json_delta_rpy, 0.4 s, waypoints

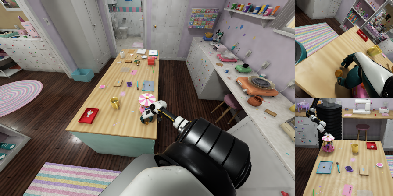R 370 -359 38, 0 0 -100, 65 76 0, 38, tips 15 22 124, 23 75 125, 6 75 124, -10 40 65, -21 39 59. Base. Head -44 47. Camera 48 -58 803, 50 -47 -73, -69 -72 0

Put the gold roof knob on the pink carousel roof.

{"arm": {"position": {"x": 0.2, "y": -0.3, "z": -22.4}, "rotation": {"roll": -0.1, "pitch": -0.1, "yaw": 0.0}, "grip": 0.33, "thumb": {"thumb_x": 0.1, "thumb_y": 5.0, "thumb_z": 0.5}, "index": {"index_x": 0.0, "index_y": -4.1, "index_z": 0.3}, "middle": {"middle_x": 0.0, "middle_y": -3.7, "middle_z": 0.6}, "ring": {"ring_x": 0.0, "ring_y": 0.0, "ring_z": 0.1}, "little": {"little_x": 0.1, "little_y": 0.0, "little_z": -0.5}}, "base": {"forward": -0.1, "left": 0.2, "turn_left": 0.0}}
